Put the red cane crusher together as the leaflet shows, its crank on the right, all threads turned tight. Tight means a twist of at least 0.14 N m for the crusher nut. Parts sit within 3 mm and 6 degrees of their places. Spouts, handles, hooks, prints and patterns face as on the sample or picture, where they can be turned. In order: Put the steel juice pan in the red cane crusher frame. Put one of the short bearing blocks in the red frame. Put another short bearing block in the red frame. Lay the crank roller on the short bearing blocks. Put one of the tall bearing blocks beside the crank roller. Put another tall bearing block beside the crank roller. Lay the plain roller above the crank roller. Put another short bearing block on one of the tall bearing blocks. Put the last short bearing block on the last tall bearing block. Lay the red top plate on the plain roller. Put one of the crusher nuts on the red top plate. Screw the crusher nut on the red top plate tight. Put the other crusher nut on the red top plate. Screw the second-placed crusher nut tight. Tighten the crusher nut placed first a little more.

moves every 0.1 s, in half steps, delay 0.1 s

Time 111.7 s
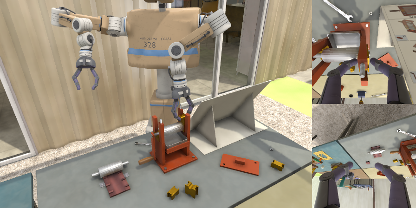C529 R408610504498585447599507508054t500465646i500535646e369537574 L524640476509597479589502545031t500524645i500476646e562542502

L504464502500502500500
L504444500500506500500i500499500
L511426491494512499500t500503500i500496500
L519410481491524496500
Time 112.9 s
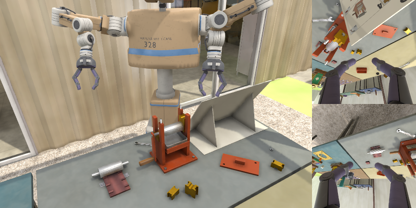C529 R408610504498585447599507508054t500465646i500535646e369537575 L559611474488590458597501475039t500528645i500472646e614526519

L616540493495546473500e591574544
L614548490496546467500e570572541
L608554491499546465500
L603562495504544465500
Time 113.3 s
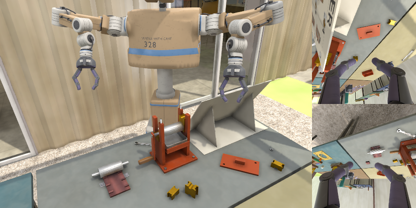C529 R408610504498585447599507508054t500465646i500535646e369537574 L583621471493591459581482445039t500528645i500472646e631541528

L594572500511544460500e511538503
L585582504517544456500e489530479
L579588505524546455500e479534466
L577590506527546457500e468534456
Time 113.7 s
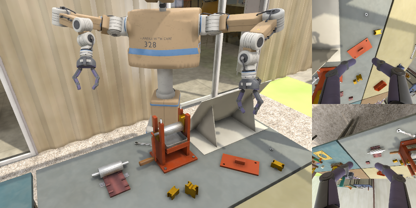C529 R408610504498585447599507508054t500465646i500535646e369538574 L602638471508595470552470420039t500528645i500472646e631549526

L576592509530544458500e464544454
L578594508533546458500e453548451
L574592508533544463500e450558454
L570586506534542467500e444562455
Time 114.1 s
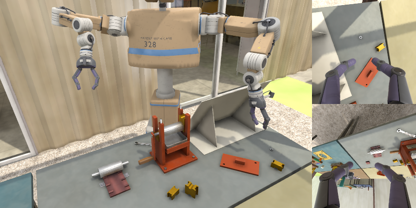C529 R408610504498585447599507508054t500465646i500535646e369537574 L619658473529595487517482403039t500528645i500472646e623558517

L561574507532536473500e443562462
L544554506525528480500e453552473
L524532504513516487500
L509512504
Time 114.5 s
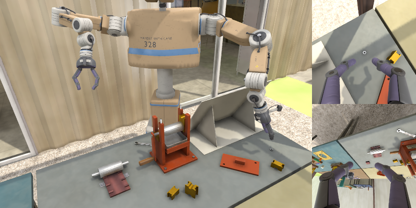C529 R408610504498585447599507508054t500465646i500535646e369537574 L629671474541591497495499400039t500528645i500472646e614569512

hold
L499496503500500500500
hold
hold
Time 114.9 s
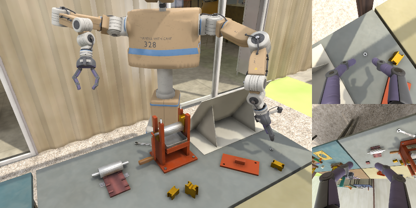C529 R408610504498585447599507508054t500465646i500535646e369537574 L629671474542591498494500400039t500528645i500472646e614569512

hold
B501499495
B503496483
B506492465
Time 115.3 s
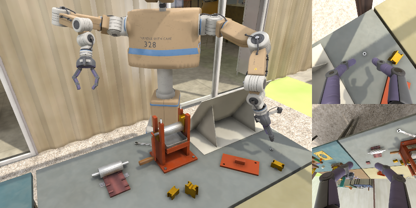C529 R406610506497585447600507506054t500465646i500535646e368537577 L627671471542591497492500400039t500528645i500472646e611569509

B508488449
B510485439
B511484433
B510484435
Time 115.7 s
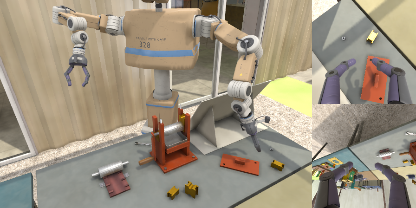C529 R387610521489585448599507489054t500465646i500535646e362537597 L599671450541591490476500403039t500528645i500472646e590569490

B509487445
B507490460
B504495478
B501499488
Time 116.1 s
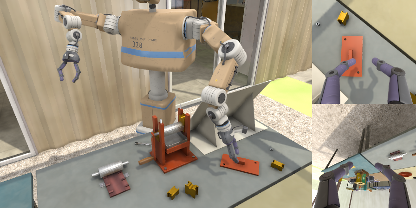C529 R374610534482584449597507477054t500465646i500535646e359537613 L576671438540591485465500407039t500528645i500472646e573569479

B502501481
B505502465
B508504449
B510505439
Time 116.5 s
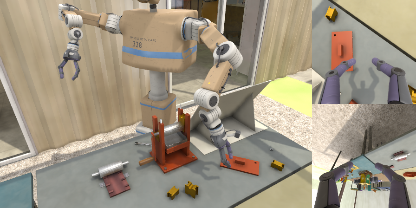C529 R371610543478585451595507469054t500465646i500535646e362537623 L563671429538591481456500410039t500528645i500472646e563569470

B511505433
B510504436
B508504445
L502496503 B506503459
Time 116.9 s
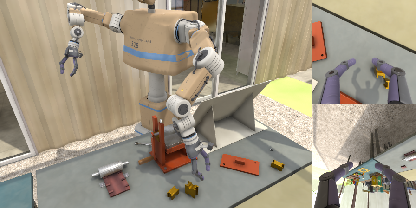C529 R364610561469585456588507452054t500465646i500535646e371537642 L533671415534591475441500419039t500528645i500472646e541569455

B504502477
hold
hold
hold
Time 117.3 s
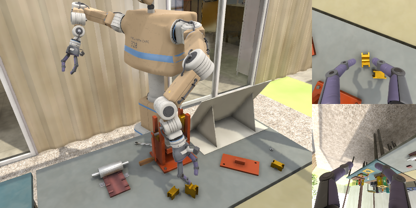C529 R364610565468585457586507449054t500465646i500535646e373537645 L526671413533591474438500422039t500528645i500472646e535569452

hold
hold
hold
L501498502
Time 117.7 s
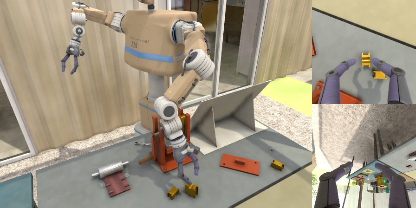C529 R364610565468585458586507449054t500465646i500535646e373537645 L527671413533591474438500422039t500528645i500472646e536569452

L500506500
L496516498
L494528499
L497536499
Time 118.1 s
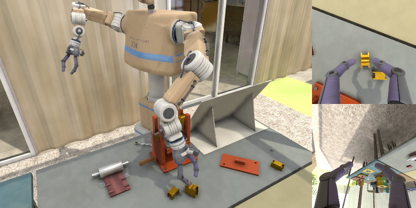C529 R364610565468585458586507449054t500465646i500535646e373537645 L526675412533591474438500422039t500528645i500472646e533572453

L497540499e480542513
L501536502
L502526503
L501516502
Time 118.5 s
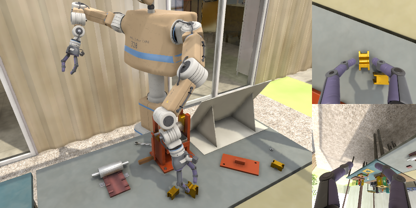C529 R364610565468585458586507449054t500465646i500535646e373537645 L526683412533591474438500422039t500528645i500472646e530579455

L501506502
hold
hold
Lt500496500i500505500
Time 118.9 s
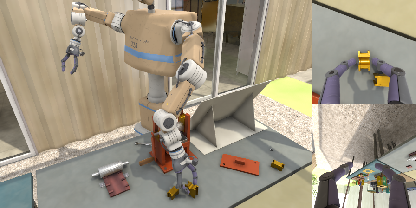C529 R364610565468585458586507449054t500465646i500535646e373537645 L526684412533591474438500422039t500528645i500472646e530580455

hold
hold
Lt500496500i500504500
Li500504500
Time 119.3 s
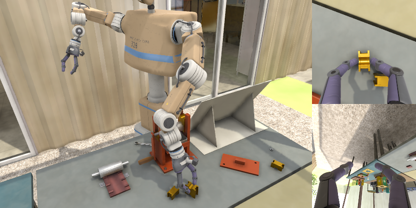C529 R364610565468585458586507449054t500465646i500535646e373537645 L526684412533591474438500422030t500523645i500477646e530580455

Lt500496500i500504500
Lt500496500i500504500
Lt500501500i500504500
Lt500496499i500508498
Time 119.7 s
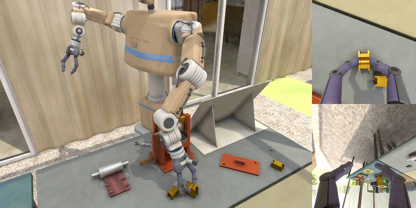C529 R364610565468585458586507449054t500465646i500535646e373537645 L526684412533591474438500422024t500521646i500480647e530580455

Lt500482493i500526488
Lt500471485i500540476
Lt500468482i500543471
Li500544471
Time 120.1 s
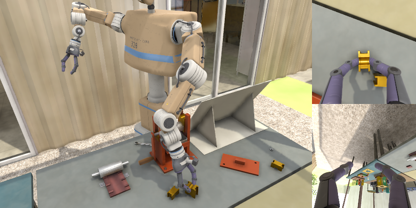C529 R364610565468585458586507449054t500465646i500535646e373537645 L526684412533591474438500422019t500518645i500483646e530580455

hold
hold
hold
hold
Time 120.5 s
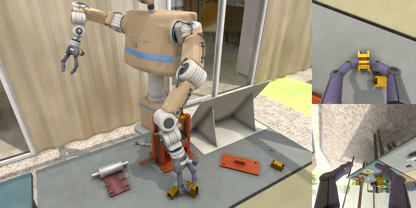C529 R364610565468585458586507449054t500465646i500535646e373537645 L526684412533591474438500422019t500518645i500482646e530580455

L499494503
hold
hold
hold
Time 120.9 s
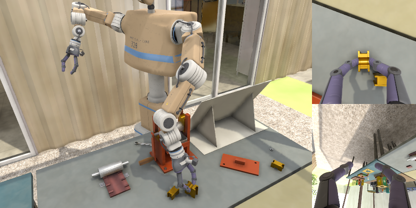C529 R364610565468585458586507449054t500465646i500535646e373537645 L525684412533591474438500422019t500518645i500482646e529580455

hold
hold
L500484504
L499468506498502501500
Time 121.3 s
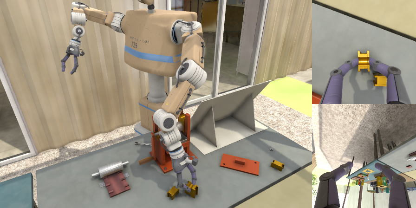C529 R364610565468585458586507449054t500465646i500535646e373537645 L525683412533591474438500422019t500518645i500482646e530579455

L489446512500506507500
L479424520501508513500
L468406527503512520500
L457392534503516524500
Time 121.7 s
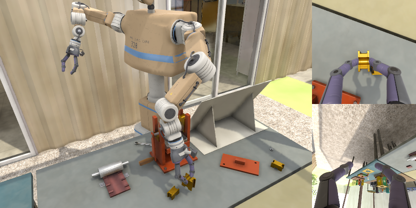C529 R364610565468585458586507449054t500465646i500535646e373537645 L521670415523593472433494426019t500518645i500482646e541568452

L452386540504518528500
L448384542502520529500
L450384541502520529500
L449386539502520529500
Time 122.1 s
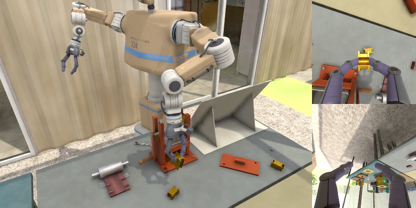C529 R364610565468585458586507449054t500465646i500535646e373537645 L510647423500596472426481436019t500518645i500482646e557557453

L450388541500518526500
L451388547498518520500e520464509
L456392558497516502500e476436499
L461398569495514484500e430406494
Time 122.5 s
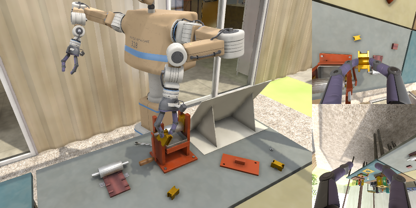C529 R364610565468585458586507449054t500465646i500535646e373537645 L500625432484594471421470446019t500518645i500482646e562548455

L470412580494510468500e385384501
L476428590494506457500e355372520
L484458595493506455500e340382541
L489492592493506462500e346412556
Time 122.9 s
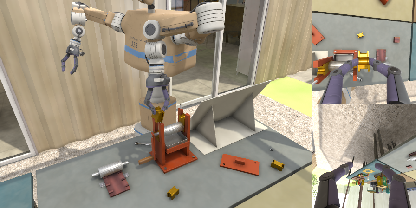C529 R364610565468585458586507449054t500465646i500535646e373537645 L495611449506594467413489452019t500518644i500482646e536524459

L494514577494506471500e370448553
L498522553494504483500e402478543
L503516527497502492500e447494524
L504506510e477498512
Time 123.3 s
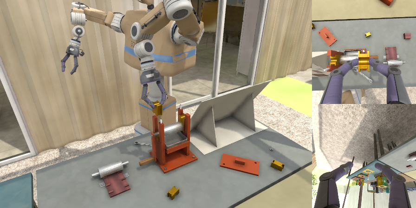C529 R363610566468585457586507449054t500465646i500535646e373537645 L494615461518591462411499455019t500518644i500482646e516517467

Le497504499
L503496501500500500500
hold
hold
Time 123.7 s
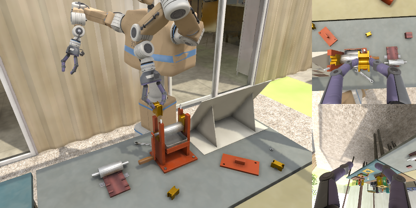C529 R364610565468585457586507449054t500465646i500535646e373537645 L494615461519591462410500455019t500518644i500482646e515517467

L502500499503498501500
L501506497506496499500
L502516496506498499500
L502522499504498500500
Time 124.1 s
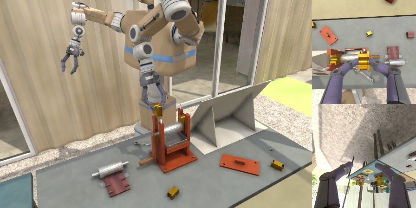C529 R364610566468585457586507449054t500465646i500535646e373537645 L494618460520592465411502454019t500518644i500482646e515519466

L503522501
L503520501
L503514501
L501508502t500470484i500544470
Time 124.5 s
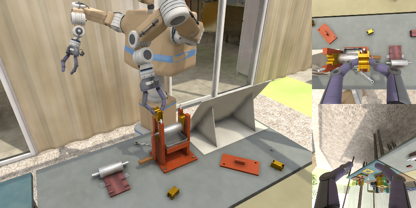C529 R364610566468585457586507449054t500465646i500535646e373537645 L494623460520592466412502453019t500518644i500482646e514523464

L502504503
L504502502
hold
hold
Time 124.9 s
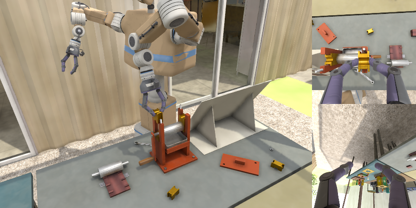C529 R364610565468585457586507449054t500465646i500535646e373537645 L494624460520592466412502453019t500518645i500482646e513524464

hold
hold
hold
hold
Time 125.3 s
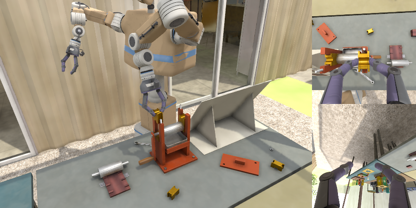C529 R364610565468585457586507449054t500465646i500535646e373537645 L494624460520592466412502453019t500518645i500482646e513524464

hold
hold
L503508501501500502500
L503520501
